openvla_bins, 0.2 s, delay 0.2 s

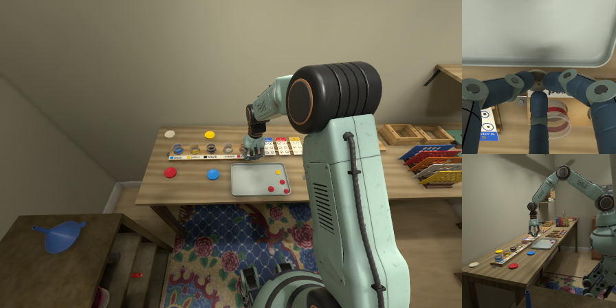R 98 11 807, 1 62 78, -88 -36 29, 11, tips 0 -14 145, 11 7 145, -12 7 145. Base. Camera 734, 0 -62 -79

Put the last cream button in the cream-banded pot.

99 109 143 128 128 128 0 128 128 128 128 128 128 128 128 128 128 128 128
